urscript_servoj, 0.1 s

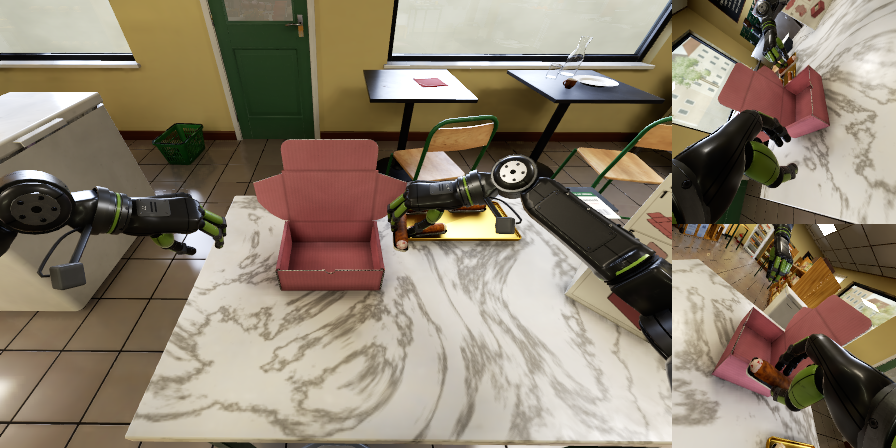R joints 61 47 -54 88 112 -61 -58, 528 -139 138, 15 32 -93, 12 93 34, 23, tips 15 24 124, 24 62 125, 6 62 125, -10 43 56, -22 41 51. L joints 59 79 -52 120 100 -51 -36, 436 252 176, 31 -5 -95, -38 91 -17, 34, tips 15 -22 125, 24 -71 126, 6 -71 125, -10 -40 66, -22 -39 60. Torso joints 374. Base. Camera 105 1 547, 72 1 -69, 1 -100 0
servoj([1.0685, 0.8213, -0.9498, 1.5298, 1.9489, -1.0724, -1.0133]) # right
rq_move(195) # right
set_thumb([0.015, 0.024, 0.124]) # right
set_index([0.024, 0.062, 0.125]) # right
set_middle([0.006, 0.062, 0.125]) # right
set_ring([-0.010, 0.043, 0.056]) # right
set_little([-0.022, 0.041, 0.051]) # right
servoj([1.0231, 1.3852, -0.9085, 2.0981, 1.7520, -0.8906, -0.6217]) # left
rq_move(165) # left
set_thumb([0.015, -0.022, 0.125]) # left
set_index([0.024, -0.071, 0.126]) # left
set_middle([0.006, -0.071, 0.125]) # left
set_ring([-0.010, -0.040, 0.066]) # left
set_little([-0.022, -0.039, 0.060]) # left
set_torso([0.374])
set_base([0.000, 0.000, 0.0000])

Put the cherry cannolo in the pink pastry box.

servoj([1.0985, 0.7127, -0.9912, 1.5195, 1.9140, -1.0752, -0.9831]) # right
rq_move(235) # right
set_thumb([0.016, 0.039, 0.121]) # right
set_index([0.022, 0.055, 0.123]) # right
set_middle([0.006, 0.056, 0.123]) # right
set_ring([-0.011, 0.043, 0.055]) # right
set_little([-0.021, 0.041, 0.052]) # right
servoj([1.0204, 1.3861, -0.9100, 2.0985, 1.7513, -0.8868, -0.6237]) # left
set_little([-0.021, -0.039, 0.060]) # left
set_torso([0.375])
